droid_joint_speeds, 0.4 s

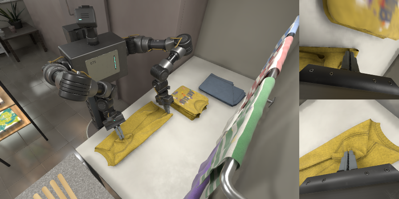R joints 115 4 -128 136 -74 -37 53, 493 -142 861, 64 -2 -77, -16 -98 -11, 3. L joints 108 25 -116 122 -72 -19 102, 527 199 849, 40 6 -91, 90 13 41, 2. Torso joints 623. Base. Camera 929 -361 1649, -50 48 -72, 66 75 4

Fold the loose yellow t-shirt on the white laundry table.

[0.12, 0.17, 0.14, -0.11, 0.09, 0.19, -0.34, 1.00, 0.00, 0.00, 0.00, 0.00, 0.00, 0.00, 0.00, 1.00, 0.000, 0.000, 0.000, 0.000]
